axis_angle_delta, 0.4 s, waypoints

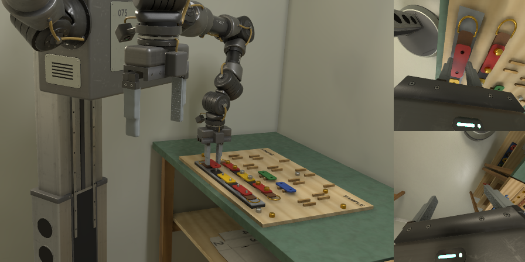R 485 -407 425, 0 0 -100, 0 100 0, 110. L 135 434 56, 0 0 -100, 57 82 0, 31. Base. Camera 941 -1050 627, -49 83 -27, 85 52 5

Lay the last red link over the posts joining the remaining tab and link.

right position: 0.0 0.0 0.0
left position: 0.1 0.0 -1.5; gripper: 0.0
